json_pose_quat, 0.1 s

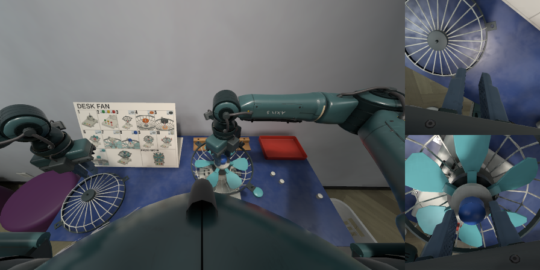R 364 -72 984, -7 -7 -100, 69 -72 1, 43. L 309 360 991, -1 1 -100, 33 -95 -1, 19. Base. Head 0 48. Camera 108 0 1387, 67 0 -74, 0 -100 0
{"right": {"position": [0.364, -0.072, 0.984], "rotation": [0.022, 0.926, 0.373, -0.044], "gripper": 0.043}, "left": {"position": [0.309, 0.360, 0.991], "rotation": [0.004, -0.986, -0.166, 0.004], "gripper": 0.019}, "base": [0.000, 0.000, 0.000], "head": [-0.002, 0.839]}

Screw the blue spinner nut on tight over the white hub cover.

{"right": {"position": [0.364, -0.071, 0.983], "rotation": [0.007, 0.927, 0.374, -0.022]}, "left": {"position": [0.309, 0.359, 0.991]}}
